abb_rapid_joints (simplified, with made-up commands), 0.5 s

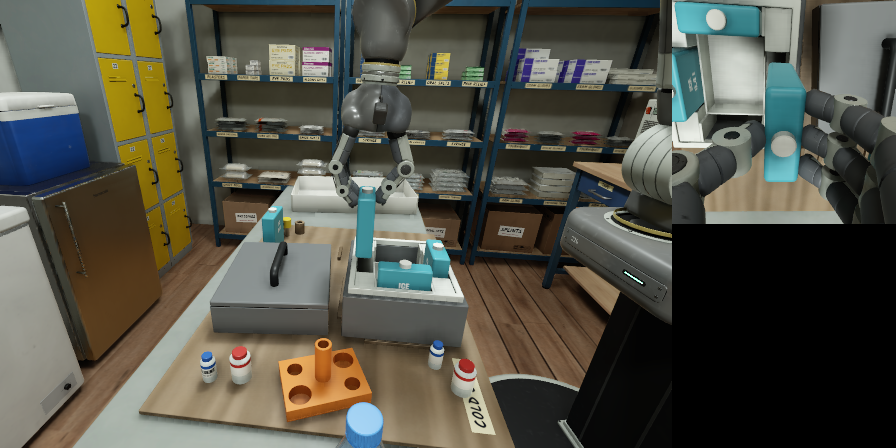R joints 3 11 -7 110 -15 66 -22, 539 -76 237, 5 2 -100, 99 -14 5, 24, tips 0 -25 176, 30 22 178, 0 22 178, -30 22 178. Torso joints 616. Base. Camera 620 499 418, -4 -92 -39, -100 4 2
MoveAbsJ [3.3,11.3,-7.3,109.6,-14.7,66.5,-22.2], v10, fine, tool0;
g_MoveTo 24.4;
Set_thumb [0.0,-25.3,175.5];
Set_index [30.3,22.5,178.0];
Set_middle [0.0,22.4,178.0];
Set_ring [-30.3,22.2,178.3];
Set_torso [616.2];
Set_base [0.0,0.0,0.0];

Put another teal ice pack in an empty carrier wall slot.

MoveAbsJ [3.0,11.0,-7.1,110.4,-14.2,66.3,-21.7], v20, fine, tool0;
g_MoveTo 9.4;
Set_thumb [0.0,-7.9,169.1];
Set_index [30.3,13.8,174.9];
Set_middle [0.0,13.2,175.0];
Set_ring [-30.3,11.5,175.2];
